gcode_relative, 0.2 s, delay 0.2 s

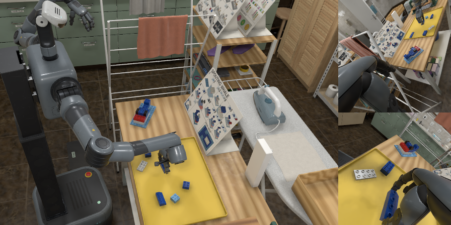R 421 -429 868, 0 0 -100, 18 98 0, 39, tips 15 7 123, 27 80 125, 6 44 67, -13 41 58. L 279 410 1205, 0 0 -100, -66 75 0, 96, tips 17 13 122, 29 -106 123, 6 -107 125, -18 -107 121. Base. Camera -72 -1281 2129, 37 63 -68, 89 -44 7

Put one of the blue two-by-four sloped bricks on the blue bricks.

T1 G91 G1 X7.5 Y45.6 Z5.9 A0.3 B0.0 C5.4 S23.5
